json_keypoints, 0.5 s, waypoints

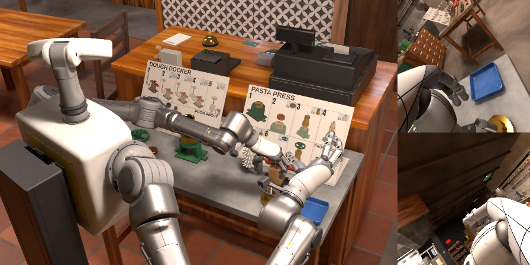R 452 -437 447, 79 62 2, 55 -72 43, 104, tips 9 -10 133, 25 112 135, 7 113 135, -11 113 131. L 609 -202 138, 17 6 -98, -51 86 -3, 58, tips 13 -14 134, 26 -88 136, 7 -88 135, -11 -44 71. Base. Camera -427 -936 1174, 57 59 -56, 69 -72 -6
{"right": {"points": [357.2, -510.8, 444.7, 417.6, -392.5, 420.3, 485.6, -481.0, 473.6], "thumb": [8.8, -10.0, 133.1], "index": [24.9, 112.3, 134.9], "middle": [6.5, 112.7, 135.3], "ring": [-11.4, 113.1, 131.3]}, "left": {"points": [588.6, -209.9, 256.4, 588.5, -168.5, 137.2, 628.7, -235.7, 139.5], "thumb": [12.5, -13.6, 134.1], "index": [25.7, -88.3, 135.6], "middle": [6.8, -87.9, 135.2], "ring": [-10.6, -43.7, 71.1]}, "base": [0.0, 0.0, 0.000]}

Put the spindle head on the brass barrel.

{"right": {"points": [357.4, -510.4, 445.0, 417.8, -392.2, 420.5, 485.9, -480.6, 474.0], "index": [24.9, 112.2, 134.9], "ring": [-11.4, 113.0, 131.4]}, "left": {"points": [610.1, -202.7, 183.4, 583.9, -174.8, 63.0, 641.7, -228.1, 63.8], "thumb": [12.9, -13.1, 134.1], "index": [25.7, -88.5, 135.6], "middle": [6.8, -88.7, 135.2], "ring": [-10.7, -43.3, 70.4]}, "base": [0.1, -0.1, 0.000]}
